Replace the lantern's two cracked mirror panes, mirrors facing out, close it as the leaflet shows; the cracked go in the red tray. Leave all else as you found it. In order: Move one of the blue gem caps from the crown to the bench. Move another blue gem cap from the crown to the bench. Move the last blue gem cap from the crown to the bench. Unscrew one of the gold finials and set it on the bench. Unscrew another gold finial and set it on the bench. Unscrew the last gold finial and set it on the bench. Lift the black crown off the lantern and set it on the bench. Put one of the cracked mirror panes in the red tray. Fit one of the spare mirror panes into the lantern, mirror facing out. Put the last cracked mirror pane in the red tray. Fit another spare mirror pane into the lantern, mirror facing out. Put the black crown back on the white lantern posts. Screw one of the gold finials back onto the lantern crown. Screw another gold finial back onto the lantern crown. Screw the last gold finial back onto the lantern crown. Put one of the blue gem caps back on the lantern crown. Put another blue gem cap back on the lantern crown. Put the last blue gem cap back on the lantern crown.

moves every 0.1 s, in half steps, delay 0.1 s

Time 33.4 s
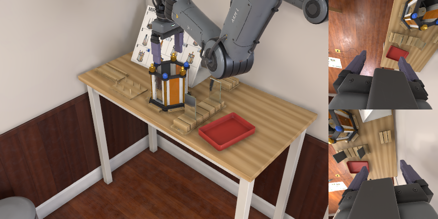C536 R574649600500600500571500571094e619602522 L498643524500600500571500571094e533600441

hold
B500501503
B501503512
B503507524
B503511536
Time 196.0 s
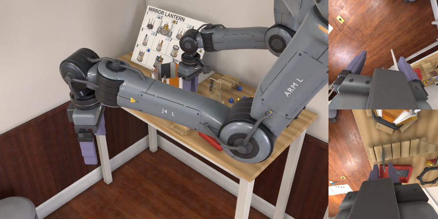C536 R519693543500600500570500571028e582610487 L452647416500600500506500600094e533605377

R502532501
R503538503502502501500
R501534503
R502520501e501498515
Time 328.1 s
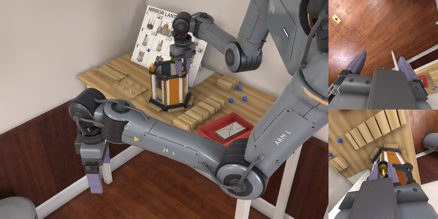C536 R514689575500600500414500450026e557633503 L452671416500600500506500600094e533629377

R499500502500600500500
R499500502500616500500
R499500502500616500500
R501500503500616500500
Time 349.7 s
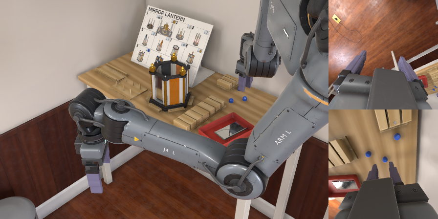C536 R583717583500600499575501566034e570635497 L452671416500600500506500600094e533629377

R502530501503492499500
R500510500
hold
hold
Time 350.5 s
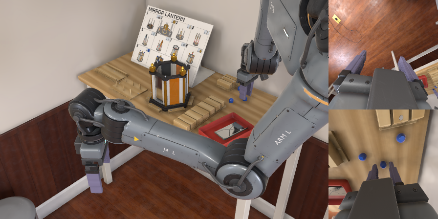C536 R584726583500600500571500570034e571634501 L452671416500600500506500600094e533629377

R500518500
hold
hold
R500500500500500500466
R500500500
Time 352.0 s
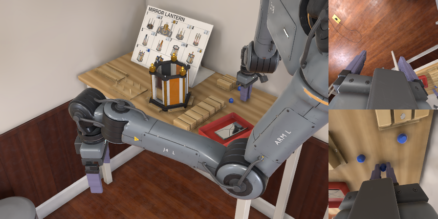C536 R584727583500600500571499570019e572634501 L452671416500600500506500600094e533629377

R450418508
R426426510
R412440513
R405448515
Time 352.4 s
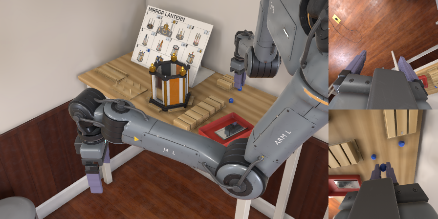C536 R574711585500600501571499570019e570635496 L452671416500600500506500600094e533629377

R403450516
R403452516
R403452516
R403450516
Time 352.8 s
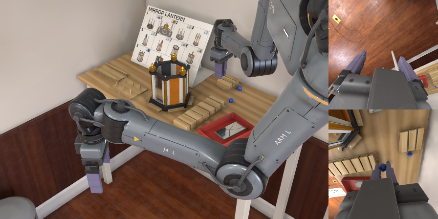C536 R552699588501600500571499570019e568635499 L452671416500600500506500600094e533629377

R401450515
R404452514
R408454514
R426470512
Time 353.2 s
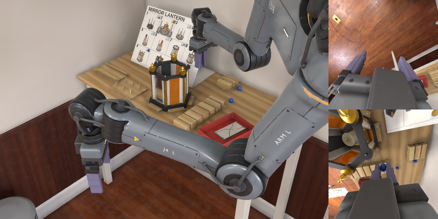C536 R531688591501600500571499570019e564633507 L452671416500600500506500600094e533629377

R450488508
R475496504
hold
hold
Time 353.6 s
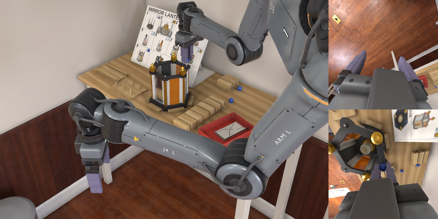C536 R519684593500600500571500570019e559631512 L452671416500600500506500600094e533629377

hold
R501516498
R501530496
R501532496
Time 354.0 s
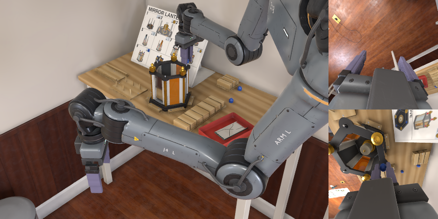C536 R519686593500600500571500570019e559631512 L452671416500600500506500600094e533629377

R501526498
R502514501
hold
R501512498
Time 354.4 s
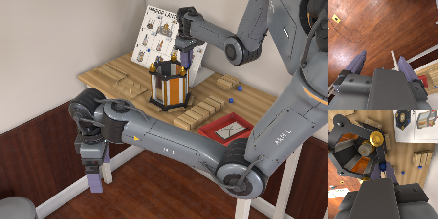C536 R519689593500600500571500570019e558631511 L452671416500600500506500600094e533629377

hold
hold
R503504499
R503498499
R500496500
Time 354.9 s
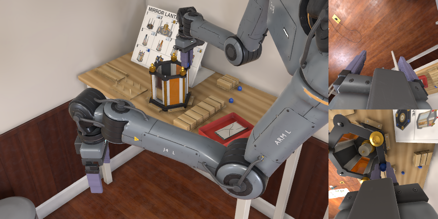C536 R519689593500600500571500570019e558631511 L452671416500600500506500600094e533629377

hold
hold
R500496500500500500515
hold
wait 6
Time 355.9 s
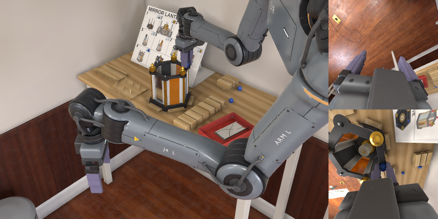C536 R519689593500600500571500570019e558631511 L452671416500600500506500600094e533629377

hold
hold
R503490499
R503468499
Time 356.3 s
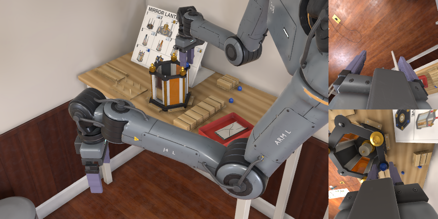C536 R519689593500600500571500570034e558631511 L452671416500600500506500600094e533629377

R516460497502500501500
R543470492509500503500
R567500486515500505500
R576534483517500506500
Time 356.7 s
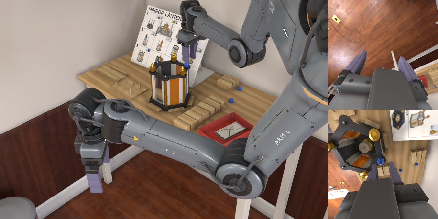C536 R523682592499600504571498570034e562632508 L452671416500600500506500600094e533629377

R579552482
R582556479500500500500
R582558479494500498500
R583558477491500495500
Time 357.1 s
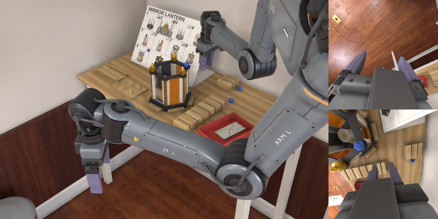C536 R541691588496599511571495570034e567635495 L452671416500600500506500600094e533629377

R580558478491500495500
R580560478491500497500
R571566481491500497500e497500503
R557578484492500497500
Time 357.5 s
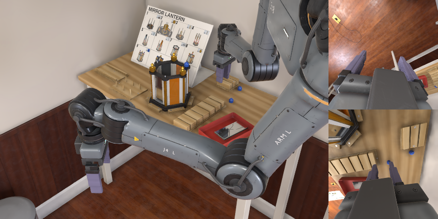C536 R559705583499600504571498570034e568635492 L452671416500600500506500600094e533629377

R536576489
R519562494
R505540498
R500516500
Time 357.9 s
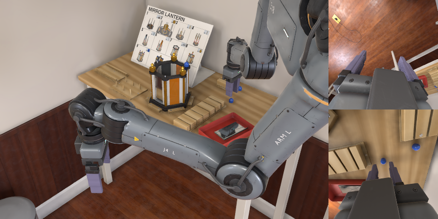C536 R568721580500600500571500570034e567635495 L452671416500600500506500600094e533629377

hold
hold
hold
R499514502
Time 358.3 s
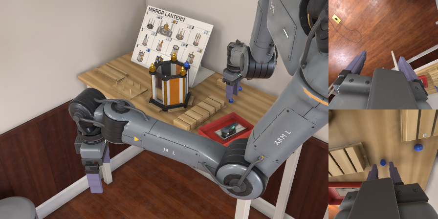C536 R568723580500600500571500570034e567635496 L452671416500600500506500600094e533629377

R499526502
R500530500
R500528500
R500518500
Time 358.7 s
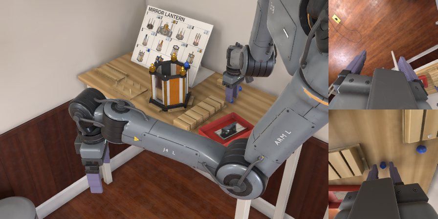C536 R568727580500600500571500570034e566635498 L452671416500600500506500600094e533629377

hold
hold
R500500500500500500466
hold
hold
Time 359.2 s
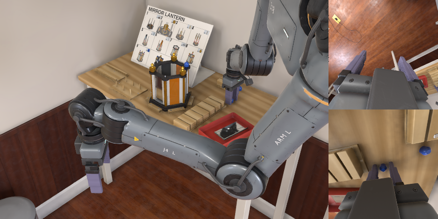C536 R568730580500600500571500570034e566635499 L452671416500600500506500600094e533629377

hold
hold
hold
R500496500
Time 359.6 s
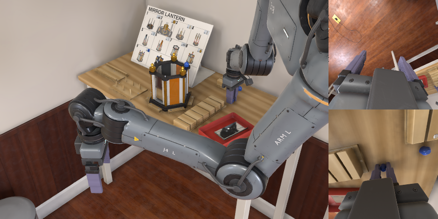C536 R568730580500600500571500570019e566635499 L452671416500600500506500600094e533629377

R500476500
R498452499
R497426501
R493408502498500499500
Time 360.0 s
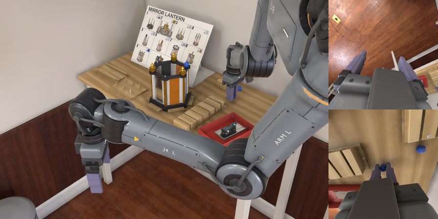C536 R568724580500600501571500570019e567635496 L452671416500600500506500600094e533629377

R485398505
R475400506
R460406511
R446414515500500500500
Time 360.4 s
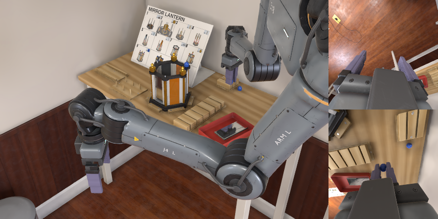C536 R565703581500600500571500570019e570636492 L452671416500600500506500600094e533629377

R431424522506500502500
R417440525509500505500
R408458526511500506500
R403470529512500507500
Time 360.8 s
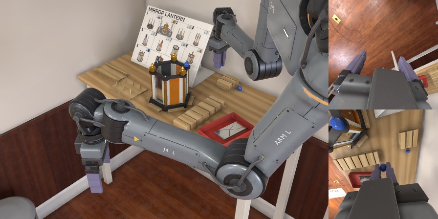C536 R550686585499600504571498570019e570635495 L452671416500600500506500600094e533629377

R398482529511500506500
R398492529508500503500
R399498527500500500500
R399500525494500498500
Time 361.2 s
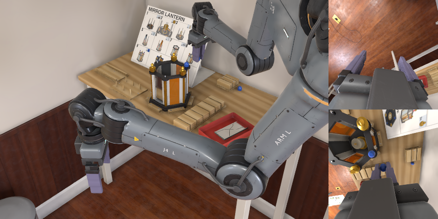C536 R528682592496599512571495570019e565634503 L452671416500600500506500600094e533629377

R399500525492500497500
R399502525491500497500
R399502525490500498500
R404502525492500499500
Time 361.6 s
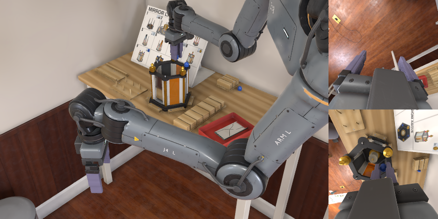C536 R505682597499600505571497570019e552628517 L452671416500600500506500600094e533629377

R426508516494500498500
R452512510496500499500
R477510505
hold
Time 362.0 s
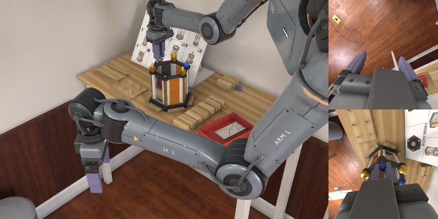C536 R489684601500600500572500570019e539618527 L452671416500600500506500600094e533629377

hold
hold
R500512500
R500522500
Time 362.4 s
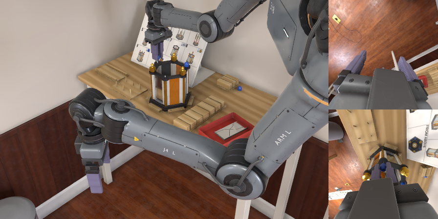C536 R488684601500600500571500570019e538617527 L452671416500600500506500600094e533629377

R500524500
R500520500
R500518500
R500516500
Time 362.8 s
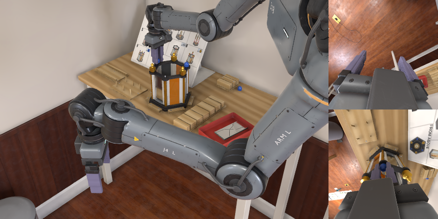C536 R488689601500600500571500570019e537617528 L452671416500600500506500600094e533629377

R500514500
hold
hold
R503506499
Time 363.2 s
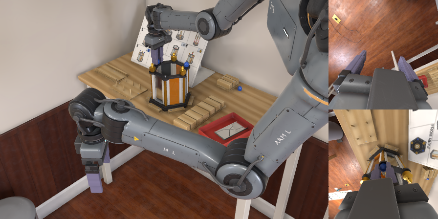C536 R488690602500600500572500570019e536616528 L452671416500600500506500600094e533629377

R503498499
R500496500
hold
hold
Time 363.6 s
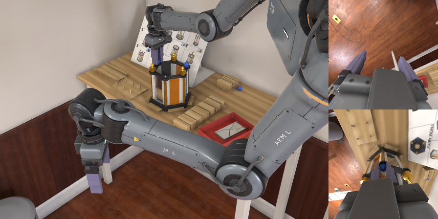C536 R488689601500600500571500570019e537617528 L452671416500600500506500600094e533629377

R500496500500498500515
hold
hold
hold
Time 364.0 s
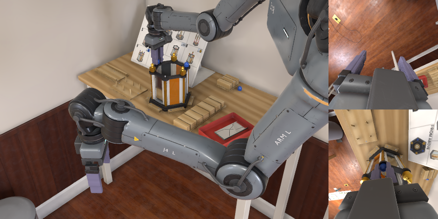C536 R488689601500600500571500571026e537617528 L452671416500600500506500600094e533629377

hold
hold
R500498500
R500478500
R506456500500502500500
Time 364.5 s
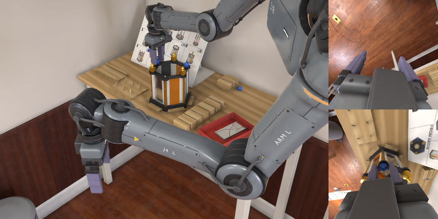C536 R488688601500600500571500571034e537617528 L452671416500600500506500600094e533629377

R525440502504506501500
R548438502507508505500
R572468500513506511500
R590504503519506513500
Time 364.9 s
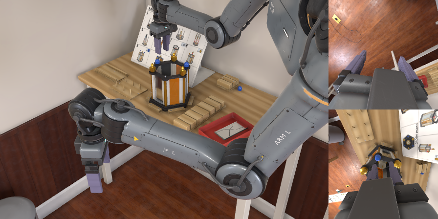C536 R495675602497600505574499568034e543621525 L452671416500600500506500600094e533629377

R600524504519506511500
R600526506519506511500
R600526506516506510500
R601528502512506509500
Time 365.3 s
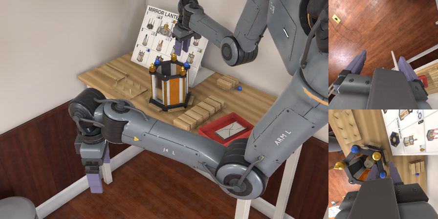C536 R516680603488597519577497564034e555631510 L452671416500600500506500600094e533629377

R601528502509506505500
R599528502505506504500
R599526502503506503500e483500481
R599526502503506503500e481498489
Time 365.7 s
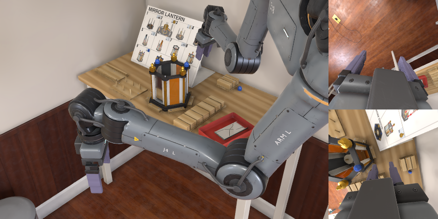C536 R539686604484595525580497560034e556633500 L452671416500600500506500600094e533629377

R597528501503506503500e486498497
R599528502503506503500e491496507
R597532503504506506500e492494516
R591540501504506506500e498494523
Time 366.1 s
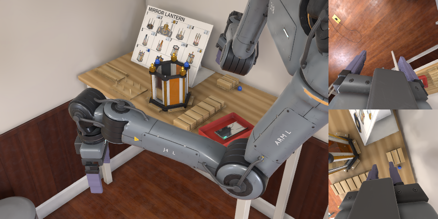C536 R561692604482594528582499557034e552632500 L452671416500600500506500600094e533629377

R583556500503506503500e507496528
R572570500504506501500
R553582500502508501500
R538588501500508500500
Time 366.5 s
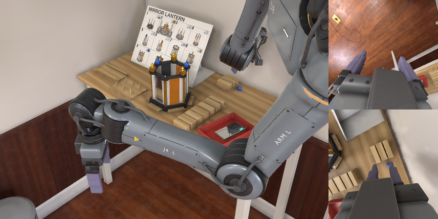C536 R578706604480593532585500553034e553631506 L452671416500600500506500600094e533629377

R522576499500506500500
R509556499
R503530499501502498500
R500508500
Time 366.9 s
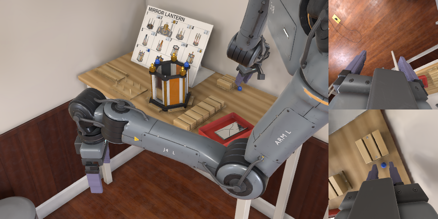C536 R582721604481593532587500550034e560631511 L452671416500600500506500600094e533629377

hold
hold
R500514500
R500528500
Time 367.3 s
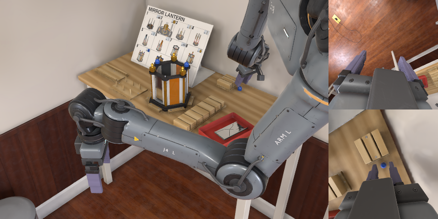C536 R582722604482593533587500550034e560631511 L452671416500600500506500600094e533629377

R500532500
R500528500
R500516500
hold
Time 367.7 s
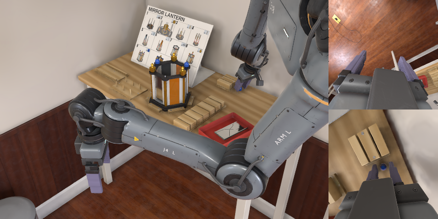C536 R582728604482593533587500550034e563631514 L452671416500600500506500600094e533629377

hold
R498500499500500500466
hold
hold
hold
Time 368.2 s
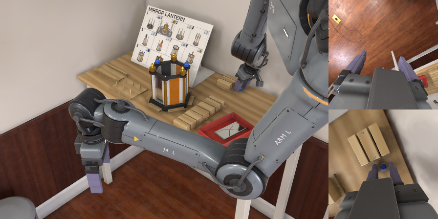C536 R582728604482593533587500550029e563631514 L452671416500600500506500600094e533629377

hold
hold
R500496500
R500478500
R498452499500498500500e473502482
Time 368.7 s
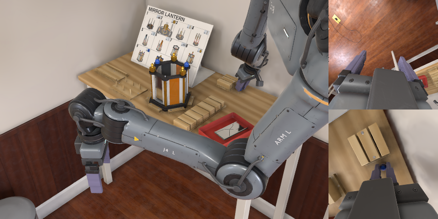C536 R582728604482593533587500550019e563631514 L452671416500600500506500600094e533629377

R491426497499496502500e459504472
R479408493499496502500e457504465
R466404488500494500500e457502459
R455408484500494500500e460500458
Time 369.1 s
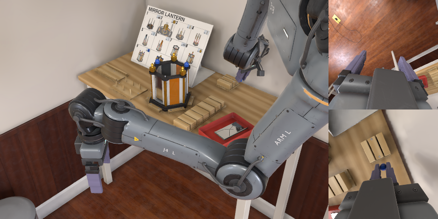C536 R580713603481593532586500551019e555632508 L452671416500600500506500600094e533629377

R440418478500494500500e461500454
R428428474500494500500
R417440470499494502500
R412452466
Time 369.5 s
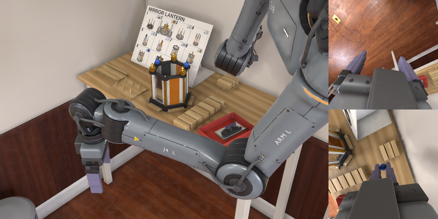C536 R568694598480593532584499555019e547632497 L452671416500600500506500600094e533629377

R407460464500496500500
R405466464500494500500
R407468464500494500500
R407466464
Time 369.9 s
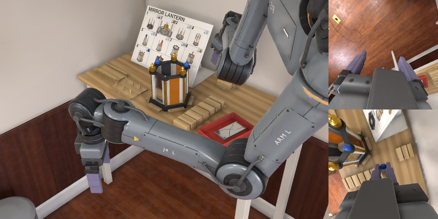C536 R548684591479593531582499558019e547632484 L452671416500600500506500600094e533629377

R405466464499496502500
R407466464499494502500
R405466464499494502500
R407468464500494500500
